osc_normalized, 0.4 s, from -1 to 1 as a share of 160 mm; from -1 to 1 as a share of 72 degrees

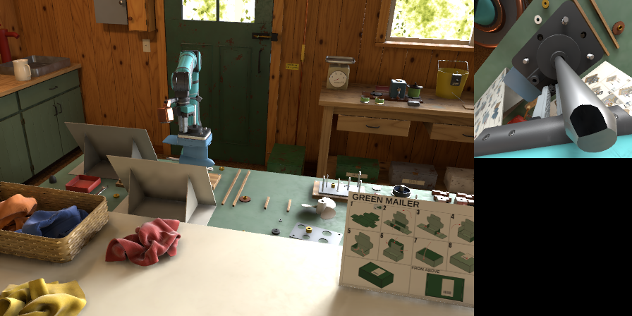R 606 144 284, 0 0 -100, 48 88 1, 12. Base. Camera 2323 780 967, -89 -20 -41, -22 97 2

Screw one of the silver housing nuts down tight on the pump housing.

[-0.014, -0.012, -0.001, 0.004, 0.000, -0.664, 0.87, 0.000, 0.000, 0.000]
